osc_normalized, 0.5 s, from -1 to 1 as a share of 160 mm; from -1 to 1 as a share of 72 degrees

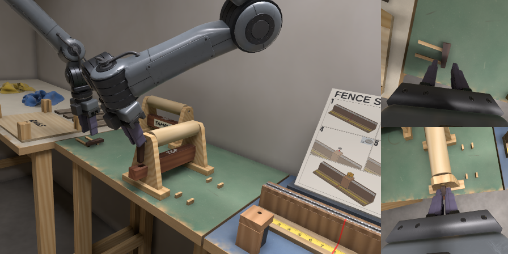R 282 -108 157, 49 -19 -85, -37 -93 0, 11. L 500 193 67, 21 -6 -98, -26 -97 0, 35. Base. Camera -362 -422 418, 92 25 -29, 29 -95 10

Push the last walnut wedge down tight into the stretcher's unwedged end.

[0.030, -0.003, -0.157, 0.000, 0.000, 0.000, 0.99, 0.055, -0.014, -0.252, 0.001, -0.005, 0.000, 1.00, 0.000, 0.000, 0.000]
